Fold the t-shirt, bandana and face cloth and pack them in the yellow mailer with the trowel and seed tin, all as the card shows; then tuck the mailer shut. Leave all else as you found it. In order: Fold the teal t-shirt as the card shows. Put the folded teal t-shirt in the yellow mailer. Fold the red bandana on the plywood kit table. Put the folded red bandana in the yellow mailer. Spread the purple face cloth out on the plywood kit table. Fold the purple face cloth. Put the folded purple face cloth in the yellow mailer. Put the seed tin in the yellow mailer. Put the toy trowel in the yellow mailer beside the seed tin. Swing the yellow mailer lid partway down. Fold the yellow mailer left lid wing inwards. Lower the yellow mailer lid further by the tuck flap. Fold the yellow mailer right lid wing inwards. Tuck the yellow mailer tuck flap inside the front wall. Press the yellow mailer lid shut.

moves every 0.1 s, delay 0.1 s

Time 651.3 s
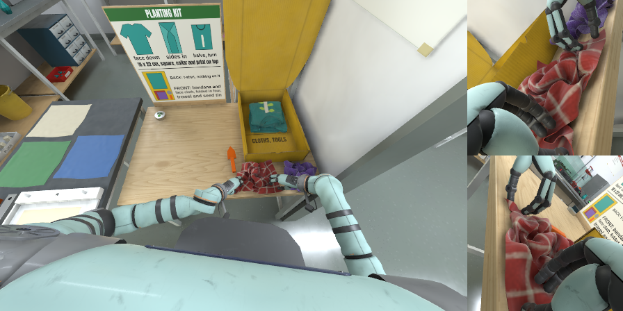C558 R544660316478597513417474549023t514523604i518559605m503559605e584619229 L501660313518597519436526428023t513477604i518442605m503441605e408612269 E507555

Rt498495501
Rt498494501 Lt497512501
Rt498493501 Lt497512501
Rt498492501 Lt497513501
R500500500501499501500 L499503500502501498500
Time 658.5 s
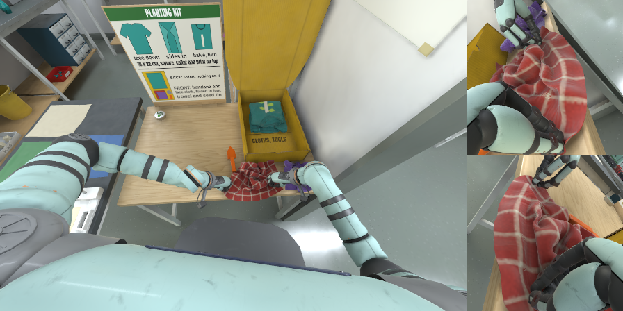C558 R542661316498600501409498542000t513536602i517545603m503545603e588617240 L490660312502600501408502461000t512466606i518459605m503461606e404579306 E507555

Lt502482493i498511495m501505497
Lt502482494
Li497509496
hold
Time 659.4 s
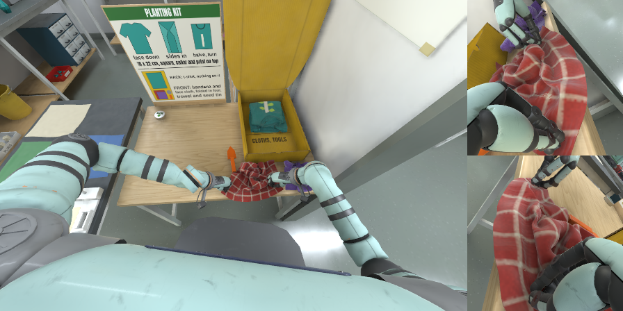C558 R542660316498600500409498542000t513536602i518545604m503545603e588617239 L490660312502600500408502461000t512461605i519461605m504462605e404579305 E507555

R500493499t499480502i500516501m500515501 L500494498t501525500i500479501m500477501
R500494499m500510500 L501494499500501500500t501519500i499483500m500483500
R501495499500498500500t500493500i500505500 L503495500500503500500i499491498m500490499
R502496499500497500500 L506496500501504500500i499496499
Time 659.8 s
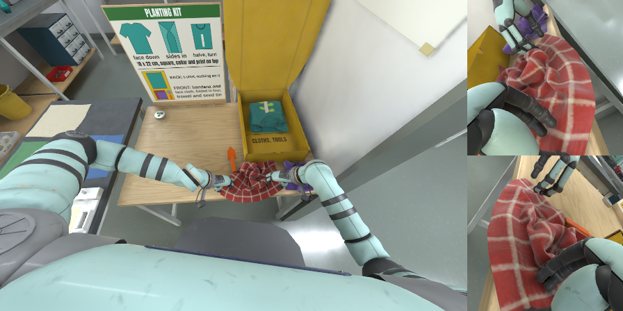C558 R542658316498600501409498541033t512517605i518562605m503562605e589617240 L490658312502600501407502462031t513483605i518439606m503439605e404577306 E507555

R503496500500497500500 L509497500500504500500m500498500
R503497500500497501500 L510497500500504500500
R502498499500498501500 L508498500500504500500
R501498499501498500500 L505499500500503500500
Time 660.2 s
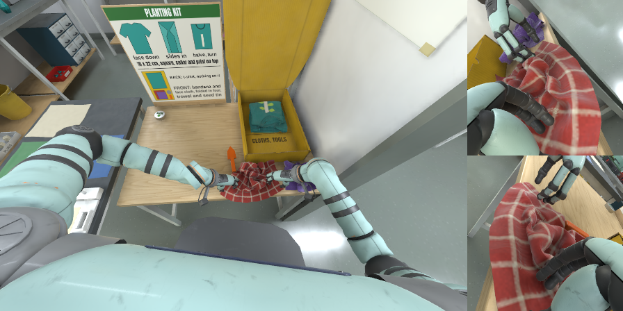C558 R543657316498600500407498537036t512515605i518564605m503563605e591616241 L494657312502600501405502468036t513485605i518437605m503436605e407576309 E507555

hold
R499500499 L500500499
hold
R500500499 L500500499
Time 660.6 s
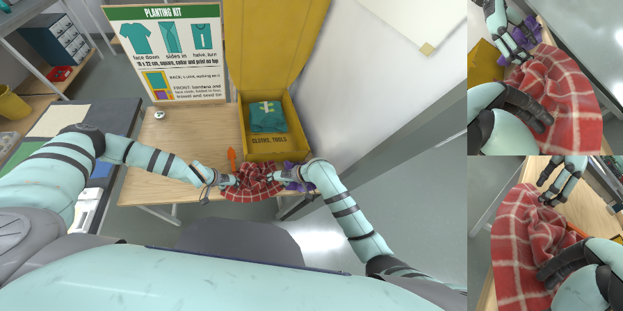C558 R543657316498600501407498536036t512515605i518564605m503563605e591616241 L495657312502600501405502470036t513485605i518437605m503436605e409575310 E507555

hold
hold
hold
R500500499 L498500498
R501502499499500499500 L497502497
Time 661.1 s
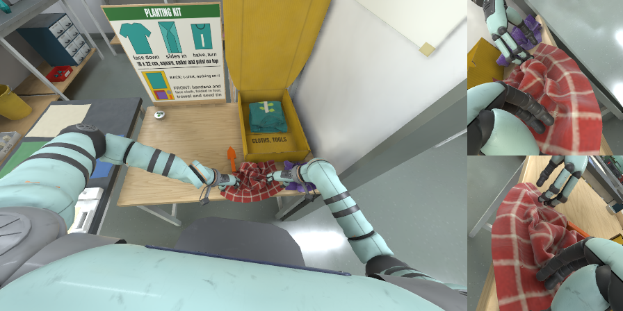C558 R544657316498600501407498536036t512515605i518564605m503563605e591616241 L495658312502600501405502470036t513485605i518437605m503436605e409576310 E507555

R501503499 L496503496500499501500
R501503499500500499500 L496503495500498502500
R501502499500500499500 L496502496500498501500
R501502498 L497501496
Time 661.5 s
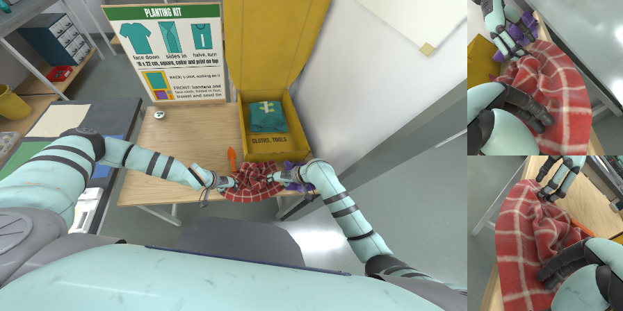C558 R544659315499600500407499536036t512515605i518564605m503563605e591616241 L493659311500600501405500469036t513485605i518437605m503436605e408577309 E507555

R501500499500500499500 L498501498500499501500
L499500499
R500499499 L500499499500500500500
R500499499
hold
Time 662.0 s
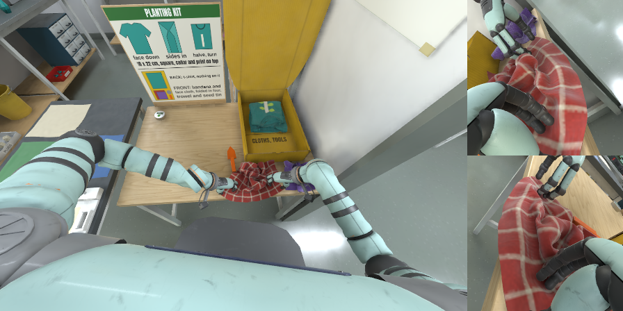C558 R544660315500600500407500536036t512515605i518564605m503563605e591616241 L492660310500600500406500467036t513485605i518437605m503436605e407578308 E507555

hold
R500499499
R500500499 L500500499
L500501499
R500500499 L500501500
L500501499
R500500500
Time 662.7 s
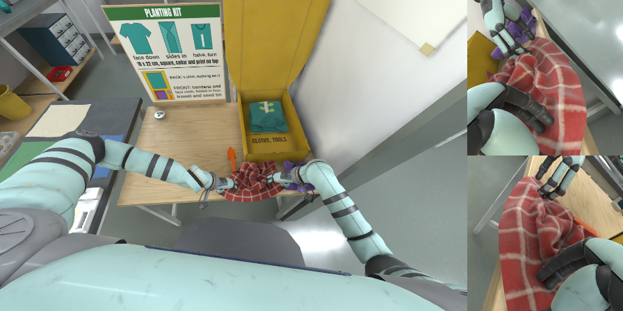C558 R544660315500600500407500536036t512515605i518564605m503563605e591616241 L492661310500600500406500467036t513485605i518437605m503436605e408578308 E507555

R500501500
Rm500501501
Li500499500
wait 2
Rt500506500i500495500m500496500 L500501500t500495500i500505500m500505500
R499501500 L501501500
R498501500i500495500m500495500 Lt500495500i500505500m500505500
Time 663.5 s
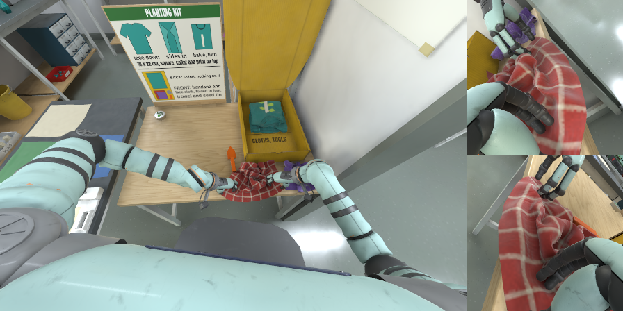C558 R544660316500600500407500536036t512515605i518563605m503563605e591616241 L492661310500600500406500467036t513485605i517437605m503436605e408578308 E507555

R499500500t500505500i500495500m500496500 L502501500t500495500i500505500m500505500
R499501500t500505500i500495500m500496501 L502500500t500495500i500505500m500505500
R499501500t500505500i500495500m500496501 L502500500t500495500i500505500m500505500
R499500500t500505500i500495500m500496500 L502501500t500495500i500505500m500505500
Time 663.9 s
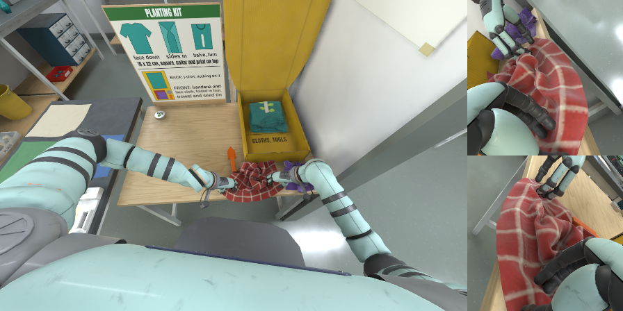C558 R544660316500600500407500536024t513522605i518558605m504558605e590616242 L493661311500600500406500467026t513481605i517443605m503443605e409578308 E507555

R499501500t500505500i500495500m500495500 L502501500t500494500i500505500m500505500
R499501500t500505500i500494500m500495500 L502501500t500494500i500506500m500505500
R499501499t500505500i500494500m500496500 L503501500t500494500i500506500m500505500
R499501499t500505500i500494500m500495500 Lt500493500i500506500m500505500
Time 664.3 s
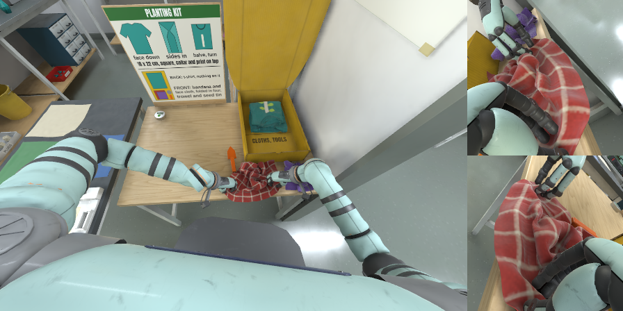C558 R543660316500600500407500536011t513528605i518551606m504551605e590616242 L494661311499600500405500467014t512477605i517450606m503450605e409578309 E507555

R499501500t500506499i500493499m500495500 L502502500t501493500i500506500m500505500
R498501500t500507499i500493499m500495500 L502502500t501492499i500507499m500505500
R498501500t500508499i500493499m500495500 L502501500t501492499i500507498m500505500
R498501500t500502499m500495500 L502501500t501498499m500506500
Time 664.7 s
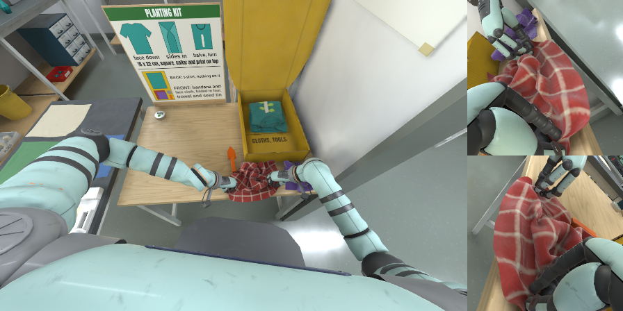C558 R542660317500600500407500536001t512531605i518544605m504546605e589616243 L495660311499600500405500467002t512471605i518456606m503456606e410579309 E507555

R498501500i500494498m500495500 L502501500t501497499i500502499m500501499
Rm500494500 Lt501492498i499505499m500501499
R499501499t500509498i499497499m500500499 Lt501487496i499507497m500501498
Rt501514496i499496498m500499498 Lt502486496i499508497m500503499
